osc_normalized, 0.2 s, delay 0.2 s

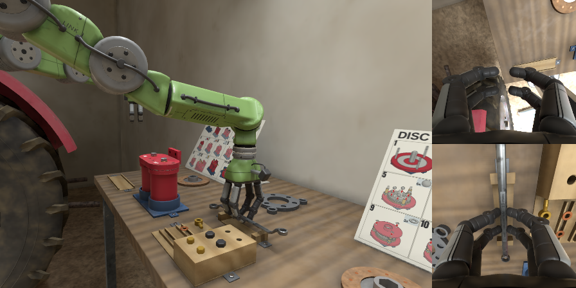R 595 -246 839, -2 -2 -100, -100 0 2, 6, tips 18 -11 146, 18 10 145, -18 11 145, -18 -11 146. L 529 458 1032, 0 0 -100, -24 -97 0, 15, tips 19 15 131, 18 -16 131, -18 -15 131, -18 16 131. Base. Camera 195 -734 1109, 54 83 -14, 84 -54 2

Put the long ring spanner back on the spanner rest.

[0.003, 0.004, -0.014, 0.006, -0.003, 0.005, 1.00, 0.000, 0.000, 0.000, 0.000, 0.000, 0.000, 0.000, 0.000, 0.000, 0.000, 0.000, 0.000, 0.000, 0.000, 0.000, 0.000, 0.000, 0.000, 0.76, 0.000, 0.000, 0.000, 0.000, 0.000, 0.000, 0.000, 0.000, 0.000, 0.000, 0.000, 0.000, 0.000, 0.000, 0.000]
